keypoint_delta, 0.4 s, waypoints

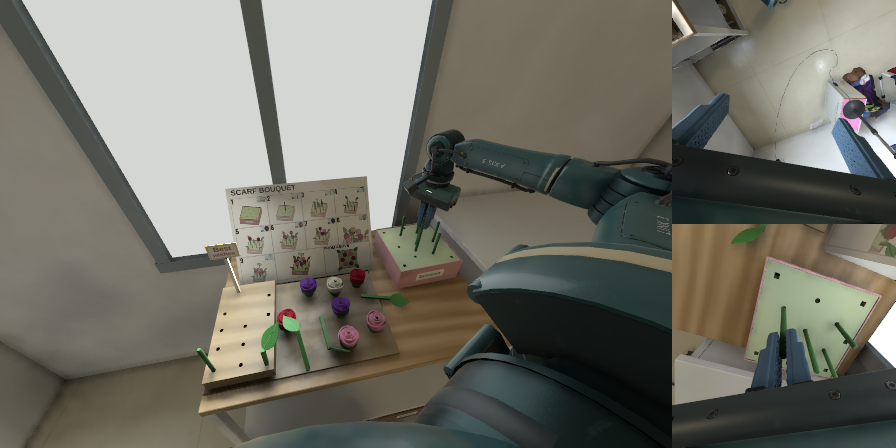R 238 384 513, 0 100 0, -69 0 73, 7. L -413 233 -88, 1 100 0, -44 1 -90, 110. Base. Head -36 37. Camera 592, 0 60 80, 100 0 0

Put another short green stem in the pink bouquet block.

R506515503495499506504499496 L500500500 B500500500
